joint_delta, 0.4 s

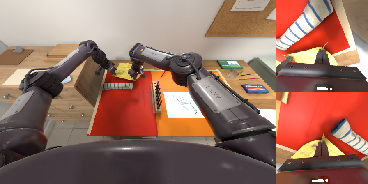R joints 87 -8 -116 35 -59 16 104, 653 28 786, 17 13 -98, -61 80 0, 2. L joints 73 29 -71 52 -70 -11 65, 681 197 806, 26 -21 -94, 64 77 0, 2. Torso joints 658. Base. Head 0 56. Camera 129 2 1357, 55 0 -83, 0 -100 0

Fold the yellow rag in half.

R499501502502499497500498 L500500500501499499500498 T546 B500500500 E499500
